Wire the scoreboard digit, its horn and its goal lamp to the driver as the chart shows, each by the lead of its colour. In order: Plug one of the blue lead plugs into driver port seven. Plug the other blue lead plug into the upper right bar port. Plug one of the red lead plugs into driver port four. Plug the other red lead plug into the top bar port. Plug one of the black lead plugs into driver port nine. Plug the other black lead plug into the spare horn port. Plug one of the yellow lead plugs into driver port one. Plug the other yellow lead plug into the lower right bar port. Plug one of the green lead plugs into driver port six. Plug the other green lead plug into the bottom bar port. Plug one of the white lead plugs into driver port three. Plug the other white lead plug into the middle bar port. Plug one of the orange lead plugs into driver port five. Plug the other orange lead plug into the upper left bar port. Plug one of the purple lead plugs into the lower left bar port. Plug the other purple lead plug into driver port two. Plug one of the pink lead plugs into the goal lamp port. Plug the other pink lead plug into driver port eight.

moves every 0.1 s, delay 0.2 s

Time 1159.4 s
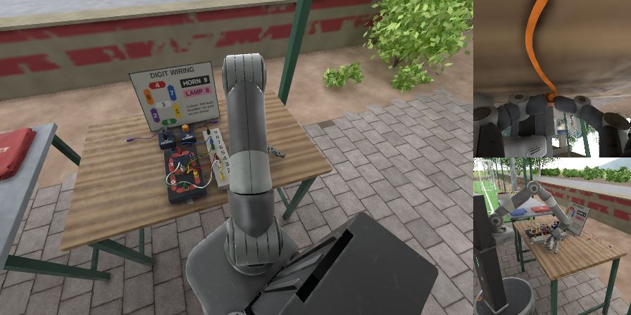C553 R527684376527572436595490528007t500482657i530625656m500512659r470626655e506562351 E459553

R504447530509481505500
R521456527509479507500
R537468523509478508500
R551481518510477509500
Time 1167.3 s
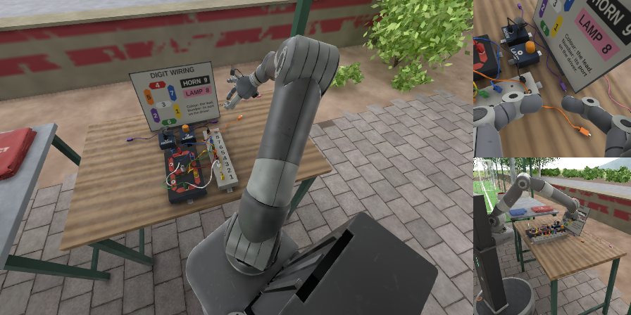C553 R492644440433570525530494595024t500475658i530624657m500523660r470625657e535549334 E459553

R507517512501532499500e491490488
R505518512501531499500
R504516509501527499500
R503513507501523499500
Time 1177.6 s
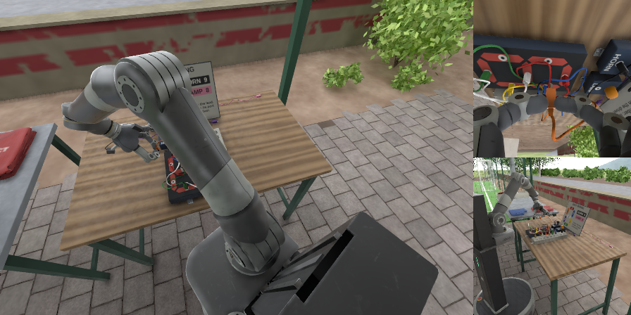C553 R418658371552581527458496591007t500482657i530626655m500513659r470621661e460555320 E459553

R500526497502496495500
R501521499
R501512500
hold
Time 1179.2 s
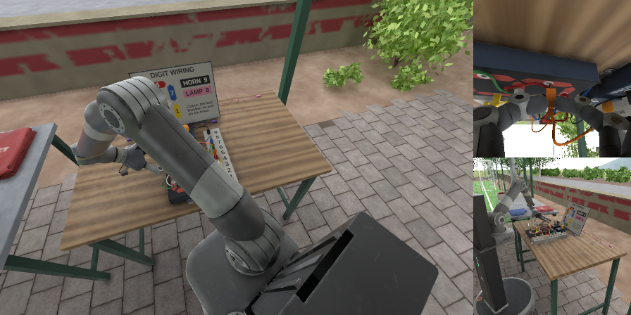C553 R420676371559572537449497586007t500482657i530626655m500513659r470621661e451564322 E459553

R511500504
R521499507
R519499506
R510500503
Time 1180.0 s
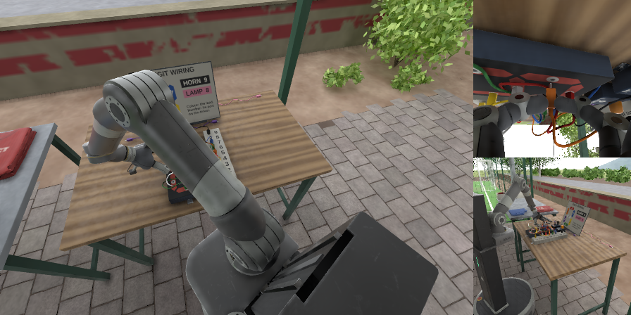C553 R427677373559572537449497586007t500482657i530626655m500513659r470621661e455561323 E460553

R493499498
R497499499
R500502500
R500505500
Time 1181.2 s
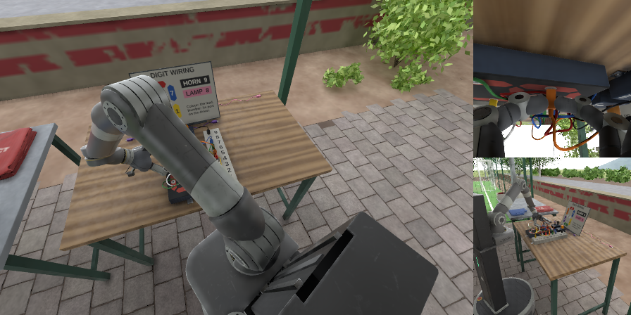C553 R424680372559572537449497586007t500482657i530626655m500513659r470621661e453563324 E459553

hold
Rt500522486m500466474
R501502500t500511494m500482490r500501499
R500500500t500499500m500499500r500501500
Rt500498500m500501500
R499499500t500497500m500502500r500501500
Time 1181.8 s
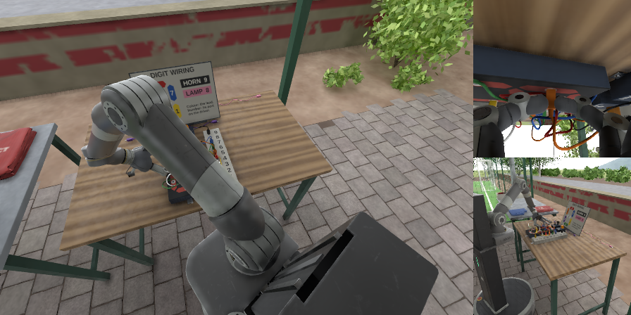C553 R424680372559572537449497586007t500482657i530626655m500513659r470620661e453563323 E459553

R491492501t500497500m500503500r500500501
R480484503t500493500m500508500r500501499
R466482509499501503500t500493500i500499501r500502498
R454485517497502507500t500496500r500504497
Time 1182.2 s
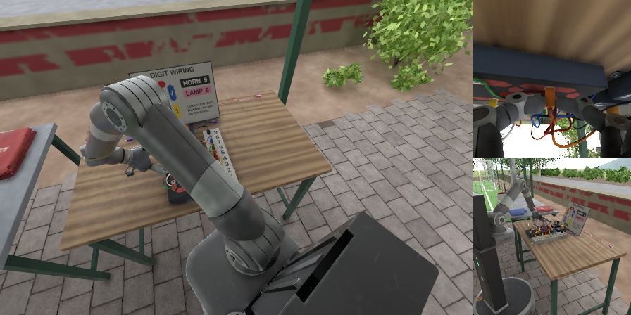C553 R421677372559572537449497586015t500478658i530626655m500516660r470620661e451564322 E459553

R448490523494504511500t500500501e491523515
R446495527492505516500t500502500i500499501
R448497530491506522500t500502500r500500499
R450498530490506527500r500502498
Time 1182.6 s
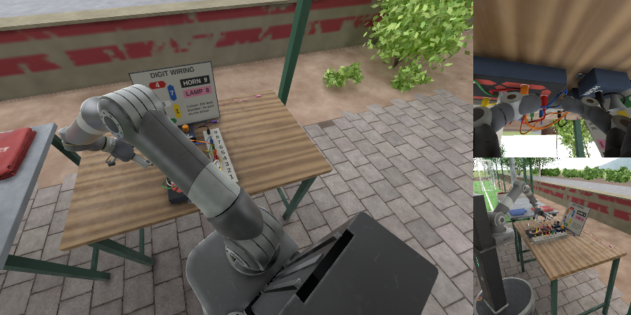C553 R400672380550581529454497589025t500473658i530625656m500522660r470624658e447574327 E460553

R456499530490506530500r500503497
R462500530490507531500r500505496
R467499530491507532500
R472500530492507532500r500503497e539506535
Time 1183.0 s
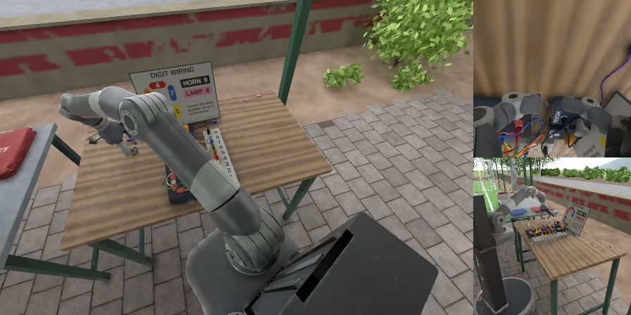C553 R379672393517598512465494593024t500475658i530625657m500523660r470622660e452581339 E460553

R479500533493507532500r500500499e546508537
R486502536494507533500
R491506536496507532500
R494512533497506529500r500501500
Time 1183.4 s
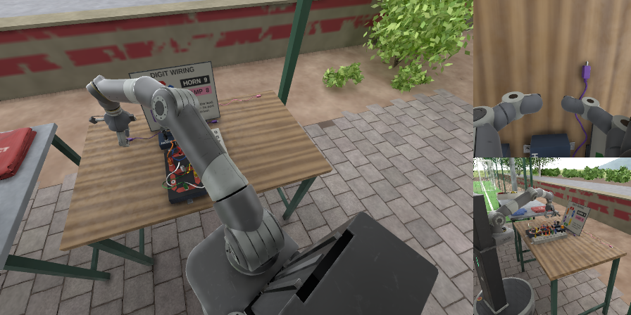C553 R366672407472596502478492597024t500475658i530625657m500523660r470624657e470586354 E459553

R493519524498505526500
R492524515498504522500
R492523507499503515500
R492520503500502508500
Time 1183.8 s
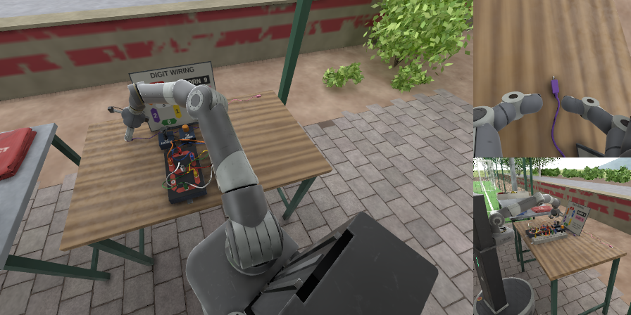C553 R362678419437578502490489599024t500475658i530625657m500523660r470626656e485599365 E460553

R494511500500501504500
hold
hold
hold
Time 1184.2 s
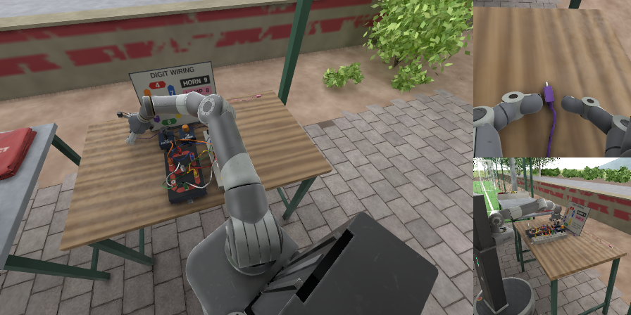C553 R360685421429571503493489599024t500475658i530625657m500523660r470625657e487605367 E460553

hold
hold
R500493495
R498487489
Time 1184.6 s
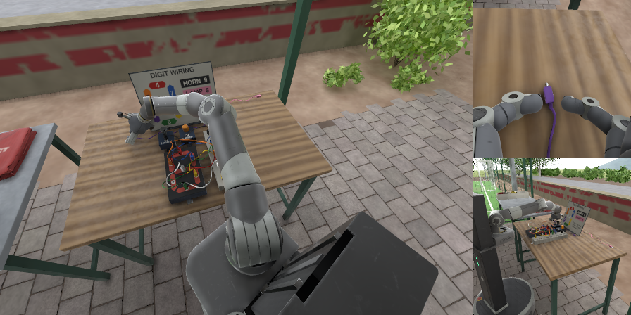C553 R359684421429570503493489599024t500475658i530625657m500523660r470625657e487605367 E459553

R493490486500500498500
R489499487500499496500
R498502500500499496500
R510502514501499496500
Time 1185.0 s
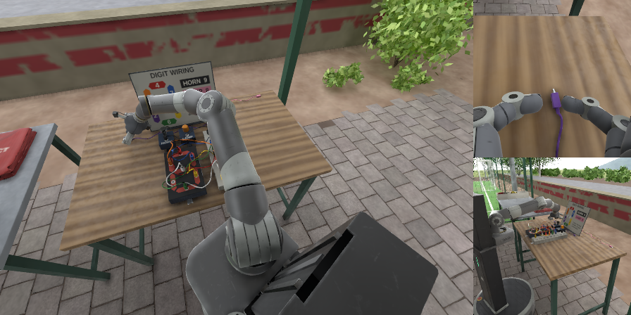C553 R357681415431572503492489599024t500475658i530625657m500523660r470625657e485600366 E459553

R511506516
R503512508500500499500
R499509503
hold
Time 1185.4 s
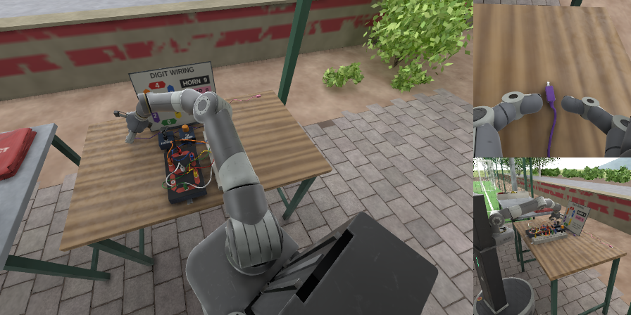C553 R360684420434575503491489599024t500475658i530625657m500523660r470625657e483602366 E459553

hold
R500500500
R499501500
R497505500
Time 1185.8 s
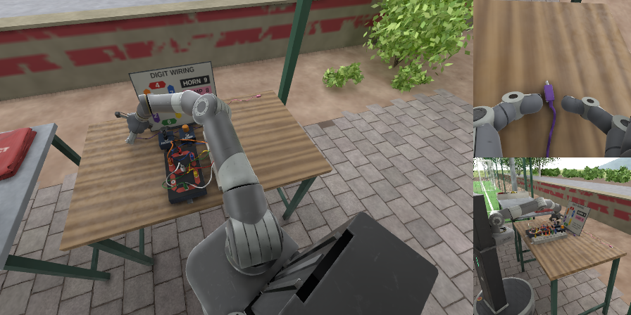C553 R360685421434575503491489599024t500475658i530625657m500523660r470625657e483603366 E459553

R495509500
R494512501
R494512500
R496511500
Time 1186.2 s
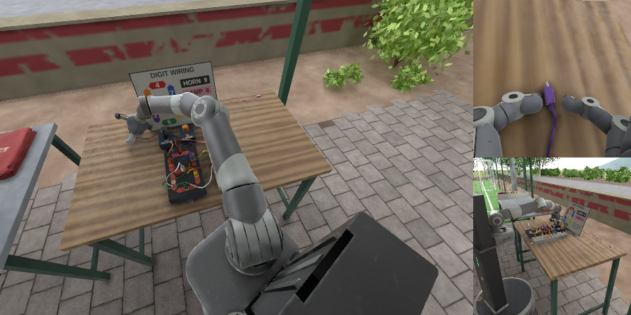C553 R358688421434575503491489599024t500475658i530625657m500523660r470625657e481606366 E460553

R498509500
R500505501
hold
hold
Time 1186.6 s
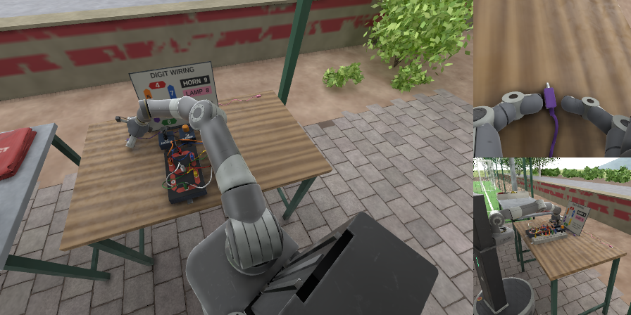C553 R356692421434575503491489599024t500475657i530625657m500523660r470625657e479609366 E459553

Rt500504501m500495500
hold
Rm500495500
Rt500503500m500495500
Rt500503500m500495500
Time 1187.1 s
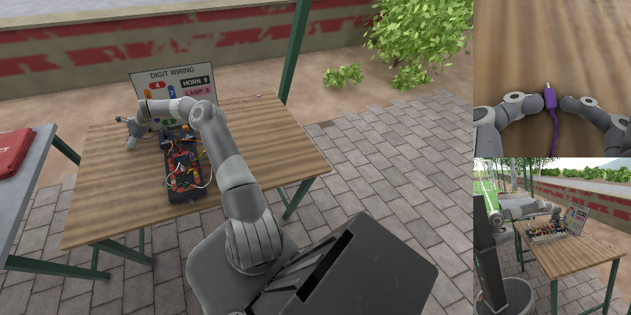C553 R356692421434575503491489599017t500478657i530625657m500519660r470625657e479609366 E459553

Rm500495500
Rt500500501m500499500
Rt500507496i500498502m500487492r500498502
Rt500516490i500495505m500474481r500495505
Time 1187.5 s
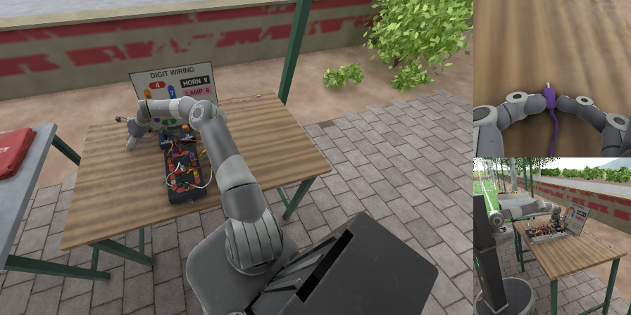C553 R356692421434575503491489599011t500480657i530625657m500515660r470625657e479609366 E459553

Rt500523485i500491507m500466473r500491508
Rt500522486i500491507m500468476
Rt500523486i500492506m500467476
Rt500523485i500492505r500491507
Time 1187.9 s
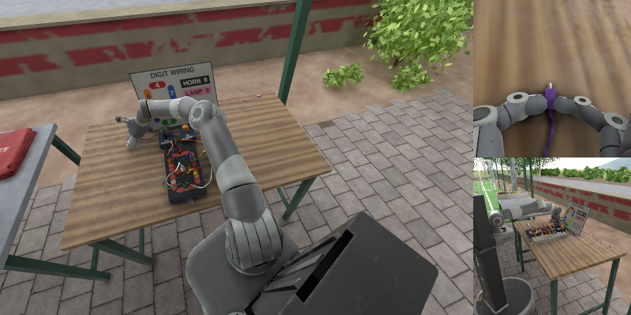C553 R356692421434575503492488599007t500481657i530618663m500512658r470622659e479608366 E459553

Ri500492505m500466475r500491507
Ri500492505
Ri500517487m500466474r500508493
Ri500518486r500511489
